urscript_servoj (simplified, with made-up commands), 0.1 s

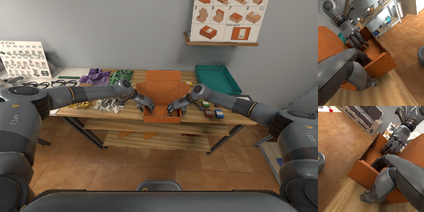R joints 52 55 -72 75 -59 52 99, 543 -118 817, 1 4 -100, 2 100 4, 68, tips 17 5 124, 27 88 124, 6 89 125, -16 89 121. L joints 71 53 -98 74 -38 45 92, 559 90 833, 1 -2 -100, 2 100 -2, 38, tips 17 -27 124, 27 -82 125, 6 -81 125, -15 -79 121. Torso joints 647. Base. Head 0 50. Camera 123 0 1398, 64 0 -76, 0 -100 0
right: servoj([0.9100, 0.9604, -1.2542, 1.3096, -1.0351, 0.9104, 1.7312])
right: rq_move(76)
right: set_thumb([0.017, 0.005, 0.124])
right: set_index([0.027, 0.088, 0.124])
right: set_middle([0.006, 0.089, 0.125])
right: set_ring([-0.016, 0.089, 0.121])
left: servoj([1.2428, 0.9285, -1.7027, 1.2928, -0.6678, 0.7832, 1.6085])
left: rq_move(155)
left: set_thumb([0.017, -0.027, 0.124])
left: set_index([0.027, -0.082, 0.125])
left: set_middle([0.006, -0.081, 0.125])
left: set_ring([-0.015, -0.079, 0.121])
set_torso([0.647])
set_base([0.000, 0.000, 0.0000])
set_head([0.0010, 0.8738])

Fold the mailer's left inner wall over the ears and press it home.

right: servoj([0.9090, 0.9386, -1.2703, 1.2780, -1.0440, 0.9168, 1.7257])
right: rq_move(71)
right: set_thumb([0.017, 0.005, 0.123])
right: set_index([0.027, 0.089, 0.125])
right: set_middle([0.006, 0.094, 0.126])
left: servoj([1.2423, 0.9201, -1.7036, 1.2768, -0.6643, 0.7916, 1.6059])
left: rq_move(163)
left: set_thumb([0.017, -0.030, 0.124])
set_torso([0.646])
set_base([0.000, 0.000, -0.0003])
